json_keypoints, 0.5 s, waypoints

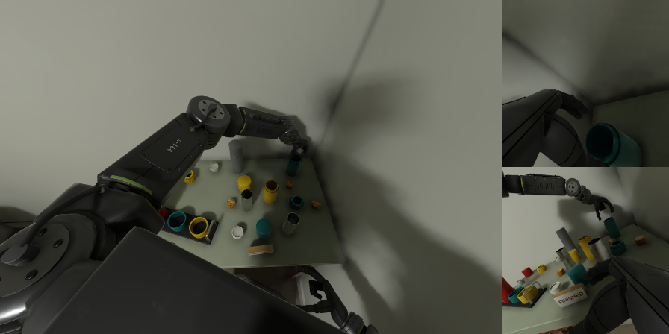R 198 -87 102, -17 92 -34, 98 18 0, 76, tips 13 -5 104, 20 84 105, 5 84 105, -8 34 56, -18 33 50. L 665 36 133, 0 0 -100, -85 53 0, 72, tips 13 3 104, 20 -82 105, 5 -82 105, -8 -34 56, -18 -33 50. Base. Head 23 52. Camera 122 29 678, 57 24 -78, 39 -92 0
{"right": {"points": [218.3, -198.3, 143.8, 150.7, -96.0, 102.6, 245.6, -78.8, 102.3], "thumb": [12.7, -5.3, 104.5], "index": [19.7, 83.7, 105.1], "middle": [5.3, 83.7, 105.1], "ring": [-8.5, 33.6, 55.6], "little": [-17.6, 33.0, 49.6]}, "left": {"points": [665.2, 36.3, 253.1, 626.0, 60.9, 133.2, 703.8, 12.0, 132.9], "thumb": [12.9, 2.7, 104.3], "index": [19.5, -81.8, 104.9], "middle": [5.4, -81.7, 105.3], "ring": [-8.4, -33.6, 55.7], "little": [-18.2, -32.8, 50.1]}, "base": [0.0, 0.0, 0.000], "head": [0.400, 0.900]}

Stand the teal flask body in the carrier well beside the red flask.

{"right": {"points": [218.5, -198.4, 143.8, 150.9, -96.2, 102.5, 245.8, -79.1, 102.2], "thumb": [13.1, -5.6, 104.4], "index": [19.6, 84.0, 105.5], "middle": [5.3, 83.6, 105.1], "little": [-18.0, 32.9, 49.2]}, "left": {"points": [666.9, 37.3, 232.7, 627.8, 62.1, 112.9, 705.6, 13.2, 112.6], "thumb": [13.1, 3.0, 104.2], "middle": [5.4, -82.1, 105.5], "little": [-17.2, -32.6, 49.6]}, "base": [-0.1, 0.1, 0.000]}
